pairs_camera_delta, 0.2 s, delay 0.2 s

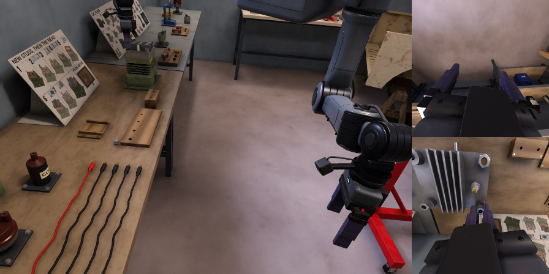R -378 -445 1398, -8 82 56, 20 56 -80, 16. L 285 184 623, -19 84 50, -25 45 -86, 94. Base. Camera 673, 8 -82 -57

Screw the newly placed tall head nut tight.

R: position x=+1 y=+0 z=+0 rotation rx=-4.1 ry=+42.9 rz=+29.6 grip=-16 | L: position x=+0 y=+0 z=+0 | base forward=+0 left=+0 turn_left=+0.0
